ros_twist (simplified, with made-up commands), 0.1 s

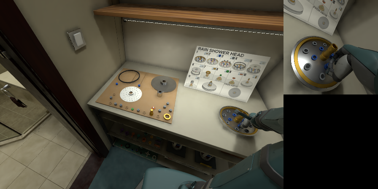R 454 -277 19, 7 3 -100, 74 -67 3, 0, tips 18 40 105, 20 50 106, 6 44 71. Base. Camera 17 194 581, 68 17 -71, 24 -97 0

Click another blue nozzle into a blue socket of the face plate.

twist: {linear: {x: -0.001, y: 0.001, z: -0.046}, angular: {x: 0.00, y: 0.00, z: 0.00}}
gripper: {position: 0.000}
thumb: {thumb_x: 0.000, thumb_y: 0.000, thumb_z: 0.000}
index: {index_x: 0.000, index_y: 0.000, index_z: 0.000}
middle: {middle_x: 0.000, middle_y: 0.000, middle_z: -0.009}
cmd_vel: {linear: {x: 0.000, y: 0.000}, angular: {z: 0.00}}
